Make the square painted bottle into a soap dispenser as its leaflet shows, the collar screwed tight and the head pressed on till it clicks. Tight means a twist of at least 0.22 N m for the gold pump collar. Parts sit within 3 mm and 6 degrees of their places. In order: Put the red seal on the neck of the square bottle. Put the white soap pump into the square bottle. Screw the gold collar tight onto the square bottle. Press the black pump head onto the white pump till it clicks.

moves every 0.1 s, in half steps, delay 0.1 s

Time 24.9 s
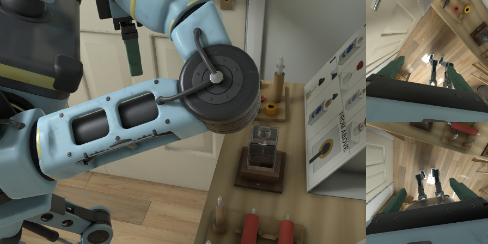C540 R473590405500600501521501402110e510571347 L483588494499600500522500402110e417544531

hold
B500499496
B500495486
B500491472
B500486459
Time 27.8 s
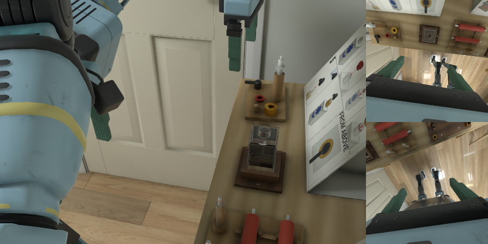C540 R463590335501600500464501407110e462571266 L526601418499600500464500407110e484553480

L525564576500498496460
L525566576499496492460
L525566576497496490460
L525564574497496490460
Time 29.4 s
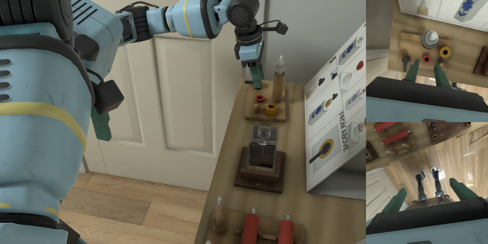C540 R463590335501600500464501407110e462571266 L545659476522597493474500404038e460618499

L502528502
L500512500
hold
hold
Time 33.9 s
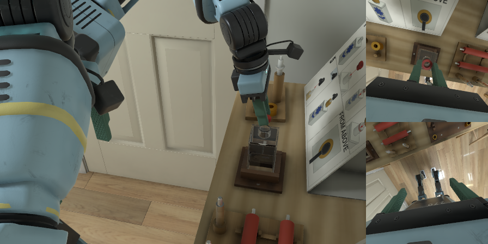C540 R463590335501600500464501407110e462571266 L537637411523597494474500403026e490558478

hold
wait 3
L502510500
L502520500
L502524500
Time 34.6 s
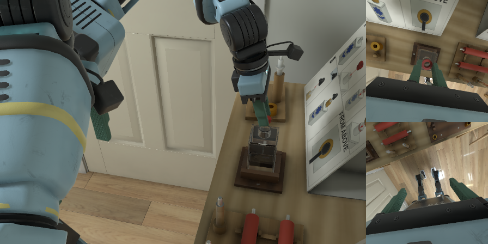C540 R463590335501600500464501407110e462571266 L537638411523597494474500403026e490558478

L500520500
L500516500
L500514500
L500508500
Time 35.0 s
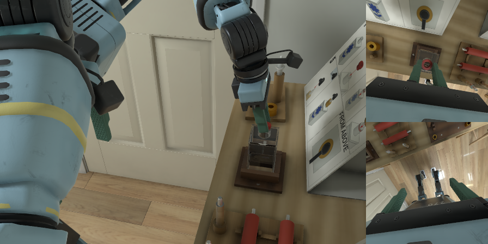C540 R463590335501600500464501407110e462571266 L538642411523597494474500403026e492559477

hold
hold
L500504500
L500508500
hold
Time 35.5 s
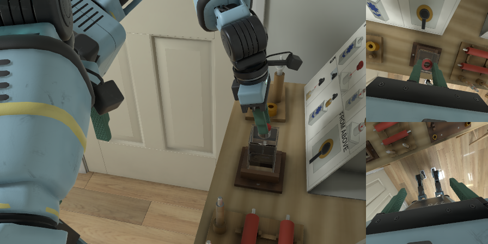C540 R463590335501600500464501407110e462571266 L538643411523597494474500403026e492559477

hold
L500504500
L500502500500500502514
L500502500500500500510
hold
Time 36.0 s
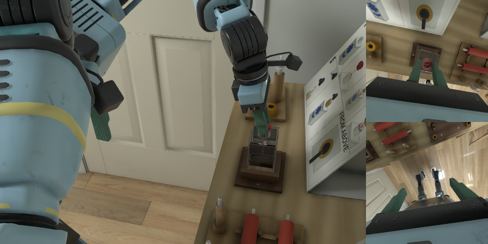C540 R463590335501600500464501407110e462571266 L538643411523597494474500403034e492559477

hold
L500496500
L500486500
L502474506500500502491
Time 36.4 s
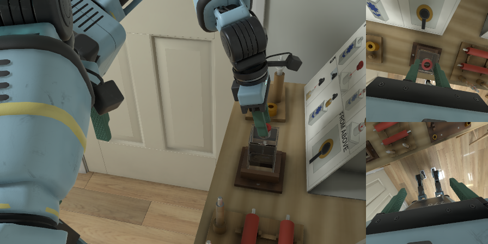C540 R463590335501600500464501407110e462571266 L538643411524597494474500403036e492559477

L508472525
L515476547500500502500
L523482574502500502500
L530484594502500502500
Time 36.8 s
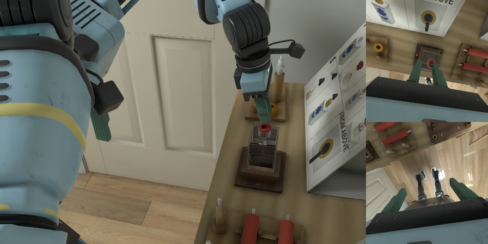C540 R463590335501600500464501407110e462571266 L539637416523597494474500403027e488561482

L533486602502500504500e460566553
L535486603
L533486602502500502500
L533486604502498502500
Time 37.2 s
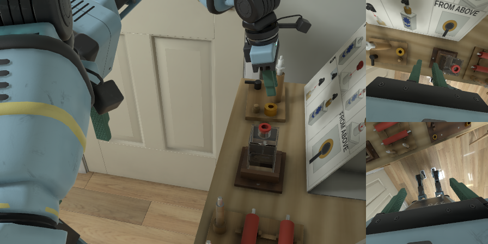C540 R463590335501600500464501407110e462571266 L546634436520598494474499404027e480574493

L533486602502498502500
L533486602504500502500
L532486598504500504500
L530488588
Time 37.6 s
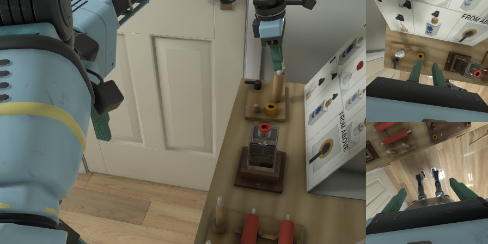C540 R463590335501600500464501407110e462571266 L553631458518598494474499404027e475585497

L523496570
L517508549
L510516529
L503520510
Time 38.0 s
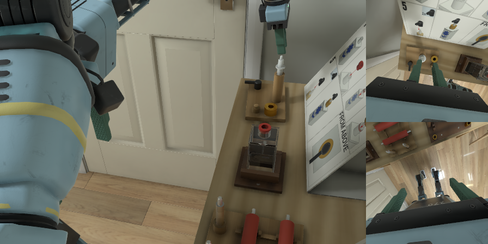C540 R463590335501600500464501407110e462571266 L558631473517598495474499404027e475585497

L500514500502500500500
hold
hold
hold
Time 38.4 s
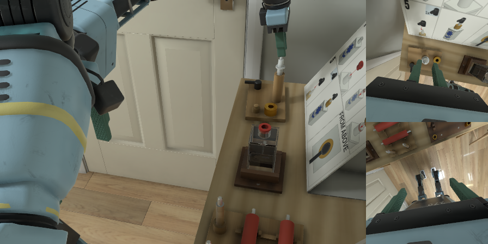C540 R463590335501600500464501407110e462571266 L558633474517598496474500403027e475586497

hold
L500504504
L500512506
L500524504
L500532502
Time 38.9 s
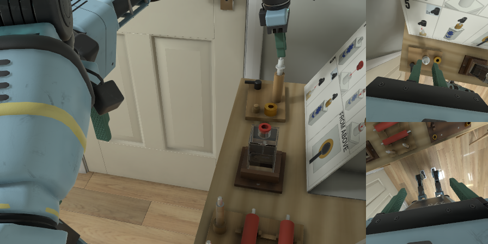C540 R463590335501600500464501407110e462571266 L558634475517598496474500403027e475587498

L500534500
L500530500
L500522500
L500514500
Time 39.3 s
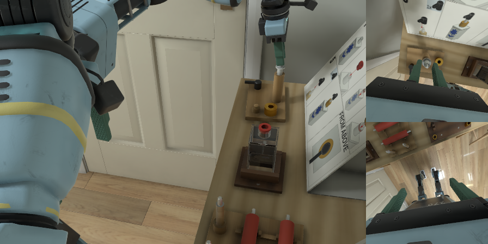C540 R463590335501600500464501407110e462571266 L558641475517598496474500403027e475589498

hold
hold
hold
L500500500500500500482
hold
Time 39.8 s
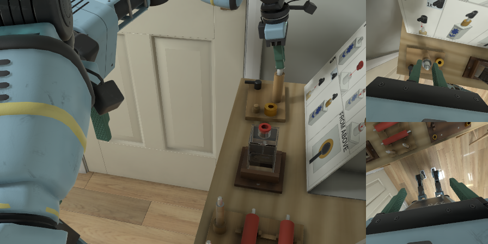C540 R463590335501600500464501407110e462571266 L558643475517598496474500403027e475590498

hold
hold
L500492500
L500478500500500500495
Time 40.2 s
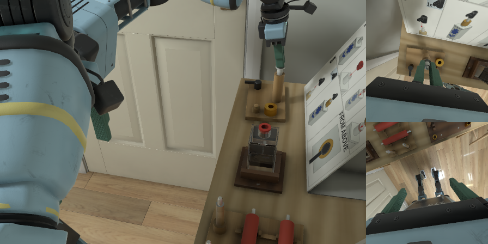C540 R463590335501600500464501407110e462571266 L558643475517598496474500403013e475590498

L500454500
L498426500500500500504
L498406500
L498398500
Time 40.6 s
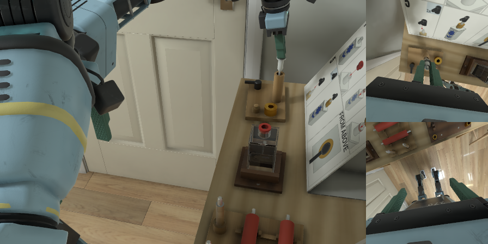C540 R463590335501600500464501407110e462571266 L558633475517598495474500403014e475587498

L497408488
L490424469
L482448445
L473472418
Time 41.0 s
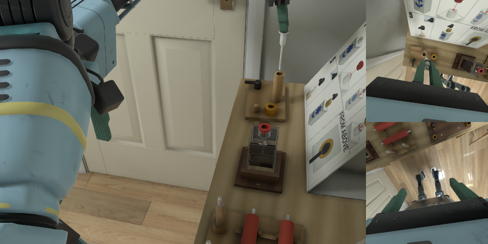C540 R463590335501600500464501407110e462571266 L557614472517598496474500403013e476576496

L470486402
L469490398
L467490396
L467490396e514456475
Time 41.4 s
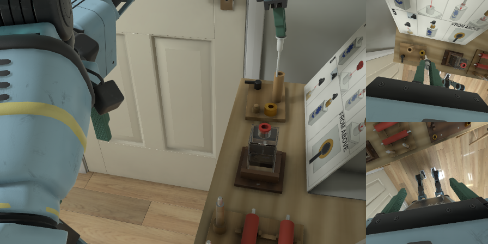C540 R463590335501600500464501407110e462571266 L551609453517598496474501403013e476569493

L467490398e518456469
L467490396
L469490398
L470490402
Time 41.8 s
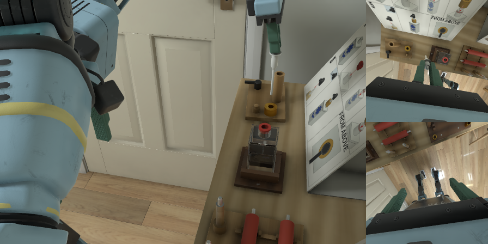C540 R463590335501600500464501407110e462571266 L544607431517598497474501403013e480558487

L474496414
L478502432
L487510457
L495518480
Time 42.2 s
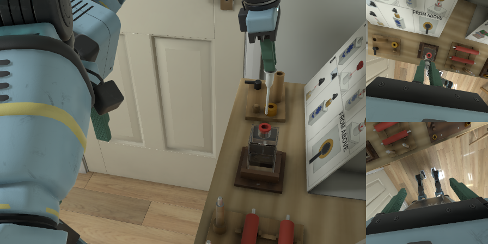C540 R463590335501600500464501407110e462571266 L538606413517598497474501403013e483548477

L498518496
L500510500
hold
hold
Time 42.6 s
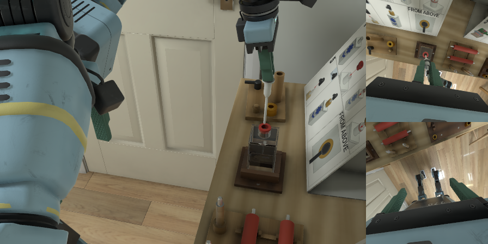C540 R463590335501600500464501407110e462572266 L537609410517598496474500403013e485548476

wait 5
L502500502
hold
hold
hold
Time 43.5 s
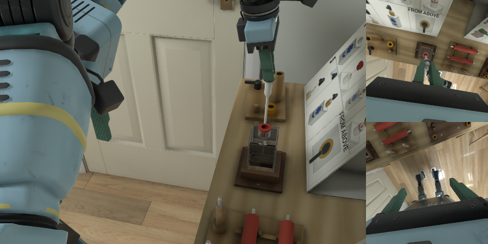C540 R463590335501600500464501407110e462572266 L538609410517598496474500403013e485548476

L500508502
L500520502
L500542502
L500558500
L500568500
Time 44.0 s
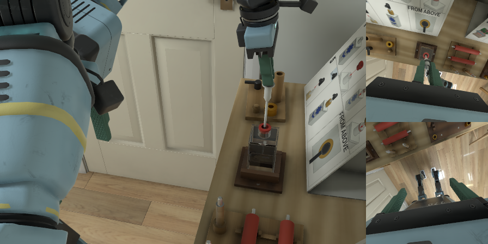C540 R463590335501600500464501407110e462572266 L538614411517598496474500403013e485549476

L500568500
L500558500
L500546500
L500538500
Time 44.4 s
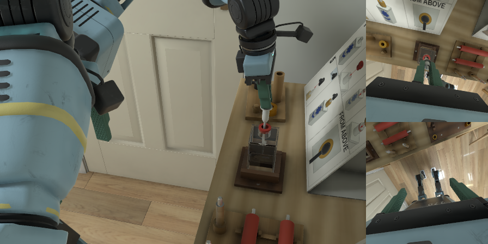C540 R463590335501600500464501407110e462572266 L538628411517598496474500403013e489553476

L500536500
L500534500
L500532500
L500526500
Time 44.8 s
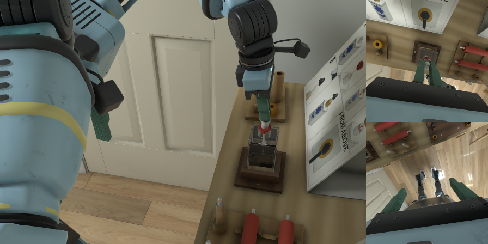C540 R463590335501600500464501407110e462571266 L538636411517598496474500403013e491555475

L500518500
hold
L500502500
hold
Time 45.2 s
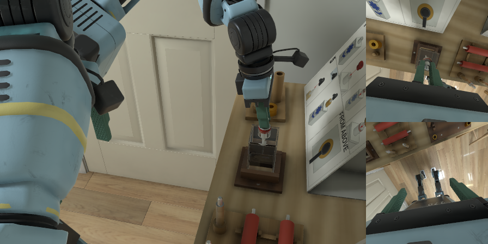C540 R463590335501600500464501407110e462572266 L538640411517598496474500403013e492556475

hold
L500500500500500500514
L500500500500500500510
hold
hold
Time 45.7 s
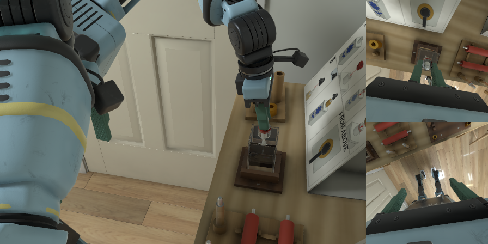C540 R463590335501600500464501407110e462572266 L538640411517598496474500403023e492556475

L500498500
L500488500500496502500
L500472502500490504500
L500448506500480504500
L503430516502472506523
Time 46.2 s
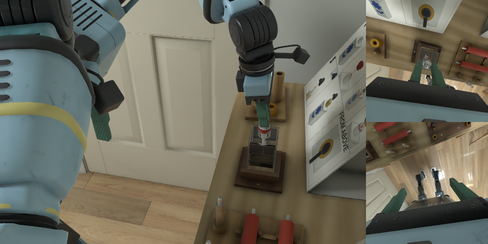C540 R463590335501600500464501407110e462572266 L538637411516599496477500403023e492555475

L509434541501468508500
L518446567499466508500
L522468586499464508500
L526482596499464510500e477530539
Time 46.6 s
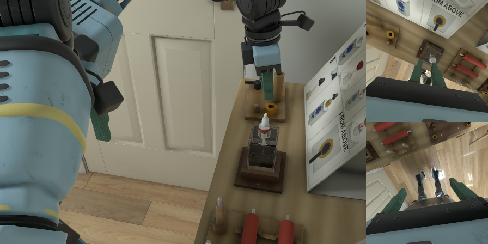C540 R463590335501600501464501407110e462572266 L540623419512599500500500400023e486553479

L527490600499462510500e482534535
L528496598499462508500e484532529
L528506596499462508500
L526522594499464508500
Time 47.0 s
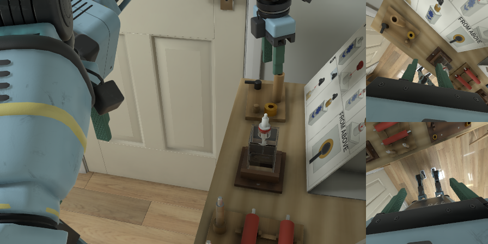C540 R463590335501600500464501407110e462572266 L545621440505600501528499404046e481560486

L523546584500474506500
L520568567500484504500
L515588545
L508598527
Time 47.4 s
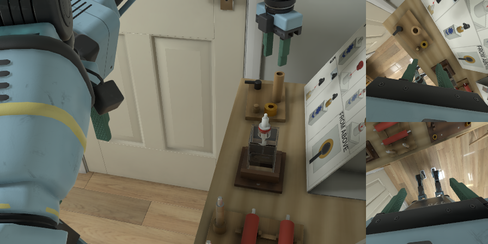C540 R463590335501600500464501407110e462572266 L550629457500600500546500411046e481567490

L503600510
L502594502
L500584500
L500570500
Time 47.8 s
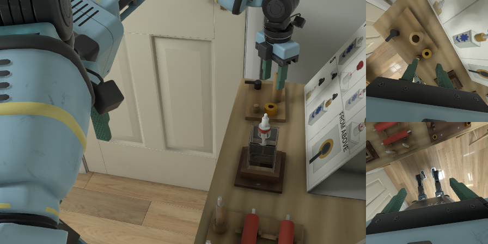C540 R463590335501600500464501407110e462571266 L551651461499600500547500412046e483573490

L502546500
L502526500
L500512498
hold
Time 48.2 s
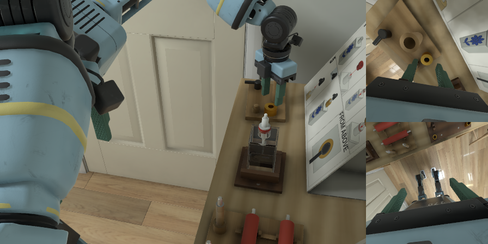C540 R463590335501600500464501407110e462571266 L551662461499600500547501412046e486575489

hold
hold
hold
L502508502
L502518502
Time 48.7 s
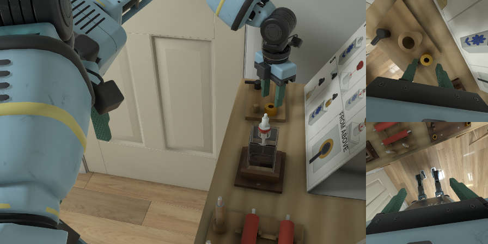C540 R463590335501600500464501407110e462571266 L551662461500600500547500412046e486575489

L500528502
L500534500
L500528500
L502518500
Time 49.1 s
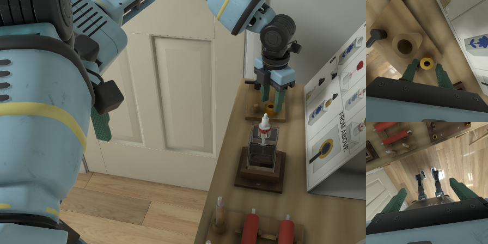C540 R463590335501600500464501407110e462572266 L551668461500600500547500412046e488576487

L500508500
L500502500
hold
hold
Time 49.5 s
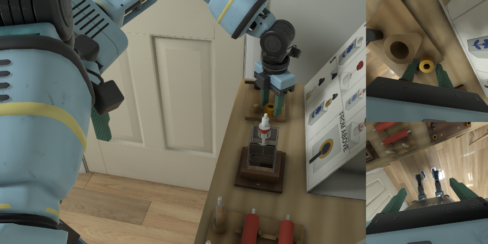C540 R463590335501600500464501407110e462571266 L551670461500600500547500412046e489577487

L500500500500500500483
hold
hold
hold
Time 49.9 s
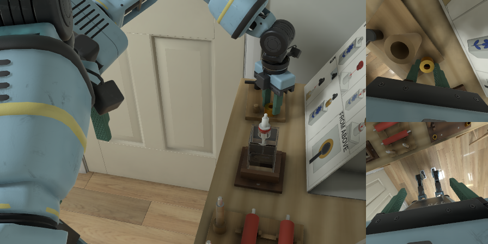C540 R463590335501600500464501407110e462571266 L551670461500600500547500412034e489577487

L500492500500496500500
L500478500500490500494
L500452500500482500500
L498424500500472500500
L498404498500462500500
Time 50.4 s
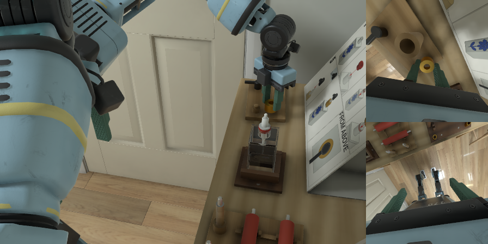C540 R463590335501600500464501407110e462572266 L551663461500600500555500417034e486575489

L498394494500456500500
L495394482500456502500
L488400465500456502500
L484414443500456502500
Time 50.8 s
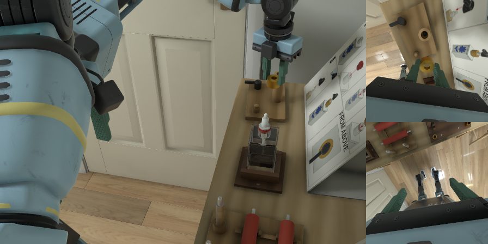C540 R463590335501600500464501407110e462572266 L551643459500600500576500435034e482570490

L479432422500456500500
L474452408500458500500
L473472400498458500500
L471486394498456502500
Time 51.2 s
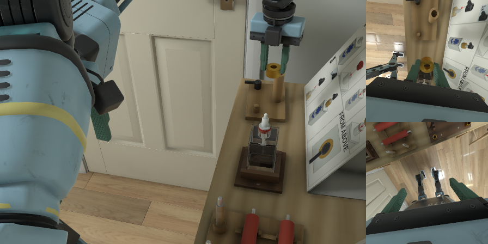C540 R463590335501600500464501407110e462572266 L547628444500600501593500463034e483559485

L471492392498454502500
L473494398498458500500
L476496408498462500500
L481508431498472500500
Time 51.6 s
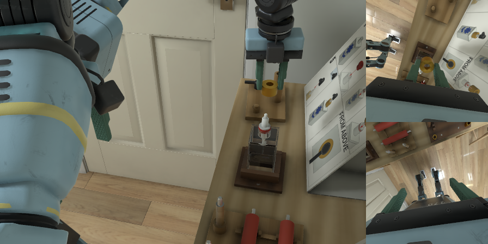C540 R463590335501600500464501407110e462571266 L540625422500600501600500495034e488548473

L489526455498484500500
L495536478498492500500
L499532492
L500522498
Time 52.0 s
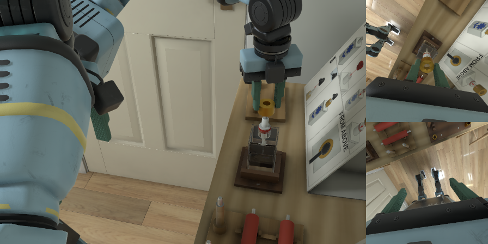C540 R463590335501600500464501407110e462571266 L538629411500600500600500510034e492545465

hold
hold
hold
hold
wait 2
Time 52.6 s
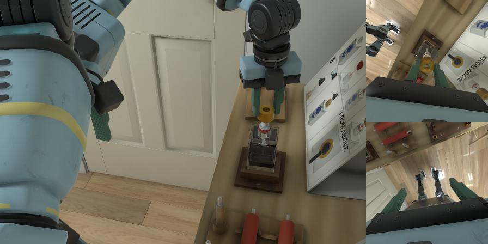C540 R463590335501600500464501407110e462571266 L538632411500600500599500510034e493545465

hold
L500508502
L500518502
L500526502
L500528500
L500524500
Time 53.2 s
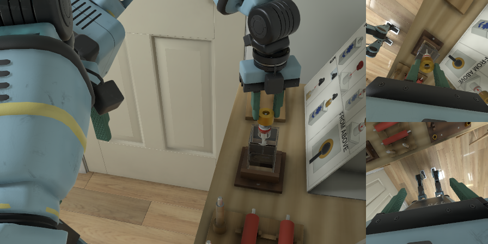C540 R463590335501600500464501407110e462572266 L538635411500600500599500510034e494546465

L500520500
L500516500
L500514500
hold
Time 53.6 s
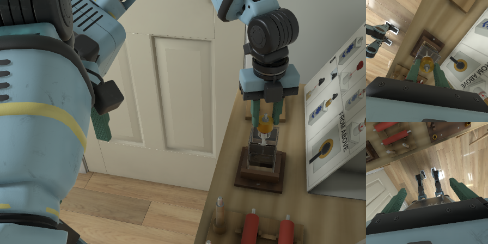C540 R463590335501600500464501407110e462571266 L538640411500600500599500510034e495548464

hold
hold
L500504500
L500498500
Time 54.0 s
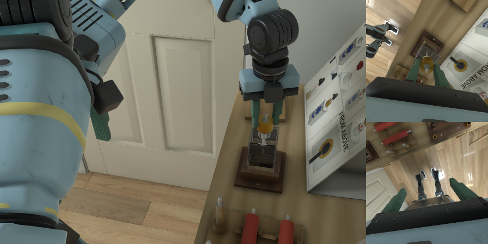C540 R463590335501600500464501407110e462572266 L538640411500600500600500510034e495548464

L498498498
hold
L500504498
L500508500
